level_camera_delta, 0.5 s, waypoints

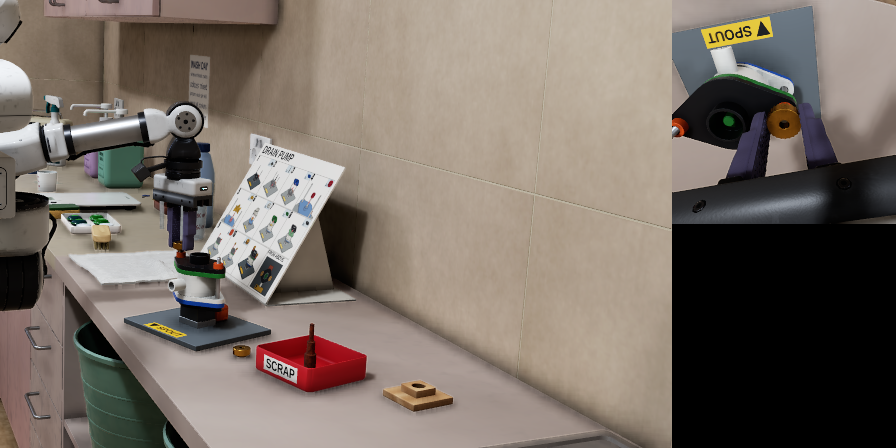R -262 368 1770, 0 100 0, -76 0 64, 27. Base. Camera 1434, 1 18 98, 100 -6 0

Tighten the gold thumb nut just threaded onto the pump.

R499500500500545500515 B500499500
